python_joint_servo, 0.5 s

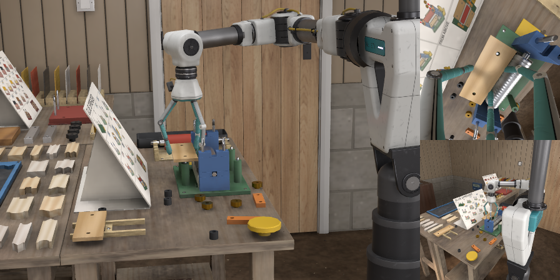R joints 90 82 -90 102 -92 86 21, 445 -432 95, 1 0 -100, -100 2 -1, 79, tips 0 -51 199, 38 23 199, -36 23 199. Torso joints 329. Base. Camera 632 1458 588, -13 -96 -24, -99 14 -2
arm.servo_j([1.564, 1.434, -1.574, 1.786, -1.604, 1.508, 0.372])
arm.gripper.move(0.079)
arm.move_thumb(0.000, -0.051, 0.199)
arm.move_index(0.038, 0.023, 0.199)
arm.move_middle(-0.036, 0.023, 0.199)
torso.move(0.329)
base.move(0.000, 0.000, 0.000)

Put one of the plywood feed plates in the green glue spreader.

arm.servo_j([1.556, 1.429, -1.607, 1.779, -1.613, 1.470, 0.371])
arm.gripper.move(0.064)
arm.move_thumb(0.000, -0.037, 0.198)
arm.move_index(0.035, 0.013, 0.198)
arm.move_middle(-0.033, 0.012, 0.198)
torso.move(0.332)
